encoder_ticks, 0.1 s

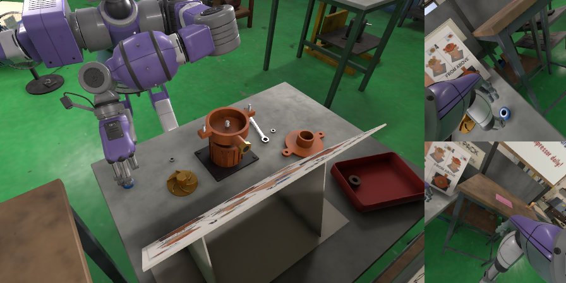R joints 29 83 48 112 87 -96 17, 420 -434 217, 0 0 -100, 100 0 0, 96, tips 15 -12 123, 21 106 124, 4 106 125, -13 107 122. L joints 138 6 -101 102 64 -84 102, 512 -102 53, 1 0 -100, -100 -3 0, 43, tips 15 -18 125, 24 -76 126, 6 -76 125, -10 -40 66. Torso joints 288. Base. Camera 959 -34 550, -66 24 -71, 36 93 -2
2376,2997,2595,3322,3040,954,2242,96,15,-12,123,21,106,124,4,106,125,-13,107,122,3621,2112,898,3205,2774,1096,3204,43,15,-18,125,24,-76,126,6,-76,125,-10,-40,66,288,0,0,2048

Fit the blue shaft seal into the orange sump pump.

2376,2997,2595,3322,3040,955,2242,96,15,-12,123,21,106,124,4,106,125,-13,107,122,3605,2107,887,3202,2756,1102,3212,43,15,-18,125,24,-76,125,6,-76,125,-10,-41,66,288,0,0,2048
